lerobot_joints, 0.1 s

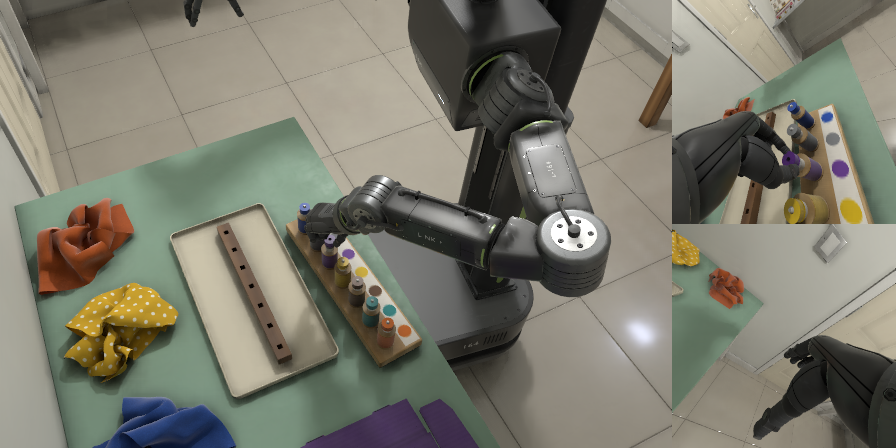R joints -19 127 22 120 90 -46 55, 494 -281 248, 0 0 -100, 100 0 0, 81, tips 13 -10 103, 18 89 104, 3 90 105, -11 90 102, -24 88 86. L joints 113 82 -123 132 85 -43 0, 401 231 105, 0 0 -100, -65 76 0, 8, tips 13 -24 104, 13 -51 105, 5 -38 53, -8 -36 47, -18 -35 42. Torso joints 614. Base. Camera 594 910 1065, -18 -58 -79, -96 29 0
{"right_j1.pos": -18.6, "right_j2.pos": 127.1, "right_j3.pos": 21.6, "right_j4.pos": 119.8, "right_j5.pos": 89.8, "right_j6.pos": -46.3, "right_j7.pos": 54.6, "right_grip.pos": 100, "right_thumb_x.pos": 12.5, "right_thumb_y.pos": -10.4, "right_thumb_z.pos": 103.3, "right_index_x.pos": 17.8, "right_index_y.pos": 89.0, "right_index_z.pos": 104.3, "right_middle_x.pos": 3.3, "right_middle_y.pos": 89.6, "right_middle_z.pos": 105.3, "right_ring_x.pos": -10.6, "right_ring_y.pos": 89.9, "right_ring_z.pos": 102.2, "right_little_x.pos": -23.7, "right_little_y.pos": 87.8, "right_little_z.pos": 85.8, "left_j1.pos": 112.5, "left_j2.pos": 82.1, "left_j3.pos": -122.9, "left_j4.pos": 131.7, "left_j5.pos": 85.5, "left_j6.pos": -43.2, "left_j7.pos": -0.5, "left_grip.pos": 9, "left_thumb_x.pos": 13.0, "left_thumb_y.pos": -24.3, "left_thumb_z.pos": 104.0, "left_index_x.pos": 13.0, "left_index_y.pos": -51.1, "left_index_z.pos": 105.0, "left_middle_x.pos": 5.3, "left_middle_y.pos": -37.8, "left_middle_z.pos": 52.8, "left_ring_x.pos": -8.2, "left_ring_y.pos": -36.2, "left_ring_z.pos": 47.0, "left_little_x.pos": -18.4, "left_little_y.pos": -35.2, "left_little_z.pos": 42.3, "t1.pos": 613.5, "forward.pos": 0.0, "left.pos": 0.0, "turn_left.pos": 0.0}

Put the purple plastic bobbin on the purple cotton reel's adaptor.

{"right_j1.pos": -18.6, "right_j2.pos": 127.1, "right_j3.pos": 21.6, "right_j4.pos": 119.8, "right_j5.pos": 89.8, "right_j6.pos": -46.3, "right_j7.pos": 54.6, "right_grip.pos": 100, "right_thumb_x.pos": 12.5, "right_thumb_y.pos": -10.3, "right_thumb_z.pos": 103.3, "right_index_x.pos": 17.8, "right_index_y.pos": 89.0, "right_index_z.pos": 104.3, "right_middle_x.pos": 3.3, "right_middle_y.pos": 89.6, "right_middle_z.pos": 105.3, "right_ring_x.pos": -10.6, "right_ring_y.pos": 89.9, "right_ring_z.pos": 102.2, "right_little_x.pos": -23.7, "right_little_y.pos": 87.8, "right_little_z.pos": 85.8, "left_j1.pos": 111.6, "left_j2.pos": 81.9, "left_j3.pos": -123.6, "left_j4.pos": 131.5, "left_j5.pos": 84.3, "left_j6.pos": -42.0, "left_j7.pos": -0.3, "left_grip.pos": 0, "left_thumb_x.pos": 13.9, "left_thumb_y.pos": -38.5, "left_thumb_z.pos": 99.6, "left_index_x.pos": 15.3, "left_index_y.pos": -36.9, "left_index_z.pos": 99.9, "left_middle_x.pos": 5.3, "left_middle_y.pos": -37.9, "left_middle_z.pos": 52.8, "left_ring_x.pos": -8.3, "left_ring_y.pos": -35.5, "left_ring_z.pos": 47.7, "left_little_x.pos": -18.0, "left_little_y.pos": -34.7, "left_little_z.pos": 42.6, "t1.pos": 613.5, "forward.pos": 0.0, "left.pos": 0.1, "turn_left.pos": 0.0}
